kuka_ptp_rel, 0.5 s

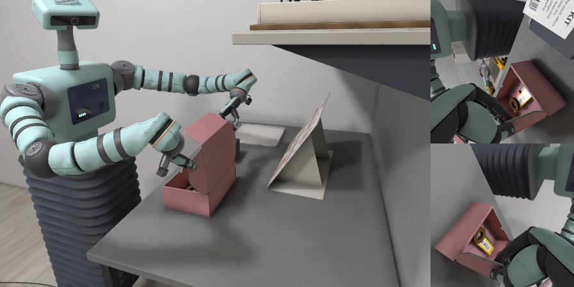R joints 66 43 -34 67 143 -111 -103, 577 -146 191, 47 54 -69, -86 47 -22, 0, tips 11 33 103, 17 42 104, 1 45 104. L joints 67 48 -39 65 150 -110 -108, 576 179 191, 47 -55 -69, 86 46 21, 0, tips 12 -33 103, 18 -42 104, 7 -45 103. Torso joints 278. Base. Camera 951 -812 578, -38 84 -39, 92 40 -3

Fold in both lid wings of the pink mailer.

R: PTP_REL {A1 -4.72, A2 2.81, A3 2.06, A4 9.33, A5 -4.90, A6 8.99, A7 5.84}
R: SET_index({index_x -0.8, index_y -0.6, index_z 1.3})
L: PTP_REL {A1 -4.96, A2 3.50, A3 2.40, A4 9.98, A5 -5.17, A6 10.32, A7 5.14}
L: SET_middle({middle_x 0.0, middle_y 0.5, middle_z 0.9})
